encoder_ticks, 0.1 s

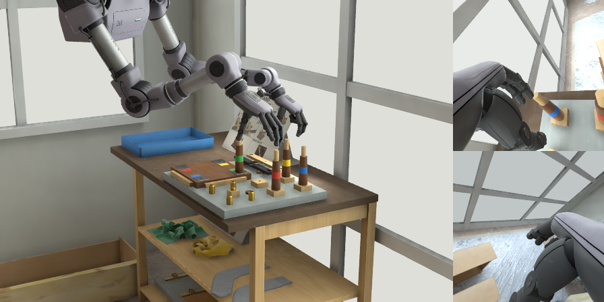R joints 22 -10 96 -10 -81 -1, 586 -210 1235, 0 0 -100, 100 0 0, 96, tips 15 -12 123, 26 105 124, 5 106 125, -16 106 122, -40 102 103. L joints 2 31 87 38 -53 -9, 489 461 1090, 0 -1 -100, -99 10 0, 54, tips 15 -12 125, 24 -82 126, 5 -81 125, -11 -40 66, -27 -38 60. Torso joints 791. Base. Camera 1164 -1990 1716, -34 90 -27, 94 35 0
2301,1931,3141,1933,1125,2035,96,15,-12,123,26,105,124,5,106,125,-16,106,122,-40,102,103,2073,2406,3036,2477,1444,1943,54,15,-12,125,24,-82,126,5,-81,125,-11,-40,66,-27,-38,60,791,0,0,2048

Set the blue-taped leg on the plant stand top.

2301,1931,3141,1934,1124,2036,96,15,-12,123,26,105,124,5,106,125,-16,106,122,-40,102,103,2163,2293,2939,2217,1449,2169,55,15,-12,124,24,-82,126,5,-81,125,-11,-40,66,-27,-38,59,791,0,0,2048
